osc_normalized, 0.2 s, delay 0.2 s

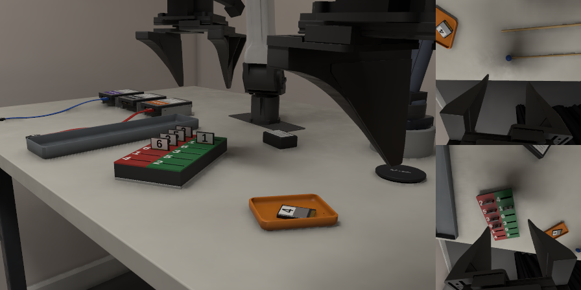R 314 -131 126, 4 5 -100, -61 80 1, 75. L 397 297 125, -1 -2 -100, 3 100 -2, 75. Camera 637 419 202, -51 -81 -27, -85 53 0

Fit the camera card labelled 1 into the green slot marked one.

done
